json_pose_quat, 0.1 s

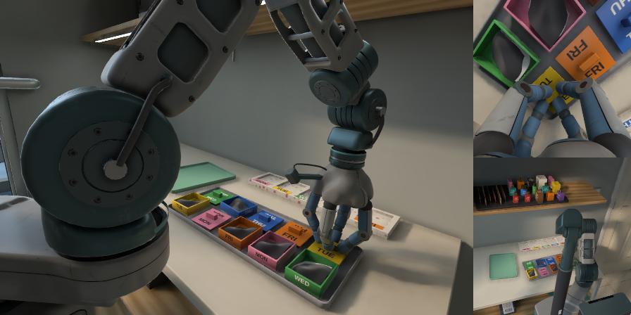R 545 -211 812, 0 0 -100, 100 5 0, 6, tips 0 -12 157, 21 0 159, 0 13 156, -21 0 159. Base. Camera 94 -367 1102, 69 66 -28, 70 -71 5
{"arm": {"position": [0.545, -0.211, 0.812], "rotation": [0.002, -0.690, -0.724, -0.001], "gripper": 0.006, "thumb": [0.000, -0.012, 0.157], "index": [0.021, 0.000, 0.159], "middle": [0.000, 0.013, 0.156], "ring": [-0.021, 0.000, 0.159]}, "base": [0.000, 0.000, 0.000]}

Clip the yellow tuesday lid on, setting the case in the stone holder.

{"arm": {"position": [0.544, -0.207, 0.826], "gripper": 0.000, "thumb": [0.000, 0.002, 0.149], "index": [-0.007, 0.000, 0.144], "middle": [0.000, -0.006, 0.145], "ring": [0.007, 0.000, 0.144]}}
